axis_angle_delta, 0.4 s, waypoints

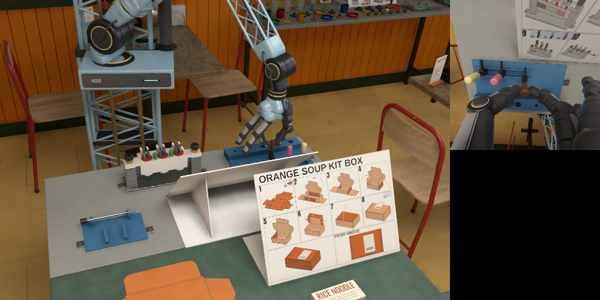R 456 572 915, 0 0 -100, 26 -97 -1, 12, tips 0 -20 175, 30 113 166, 0 16 177, -30 113 166. Base. Camera 1815 248 1786, -83 10 -55, 9 100 3

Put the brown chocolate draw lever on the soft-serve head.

position: 0.1 -9.1 4.0; rotation: -0.67 0.72 -0.19 0.2; gripper: 0.0; thumb: 0.0 1.1 -0.4; index: 0.0 -1.3 0.8; middle: 0.0 -1.6 -0.7; ring: 0.0 -1.3 0.8
base: 0.0 0.0 0.0
